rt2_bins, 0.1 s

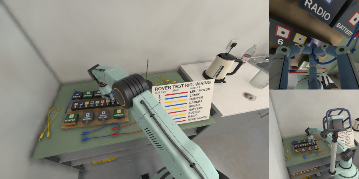R 565 277 929, -6 -21 -98, -5 -98 21, 6, tips 0 -14 135, 9 2 132, -9 1 132. Base. Camera 48 195 1554, 67 -12 -73, -18 -98 0

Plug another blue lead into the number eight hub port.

0 128 128 127 128 128 128 255 128 130 127 128 128 128 128 128 128 128 128 128
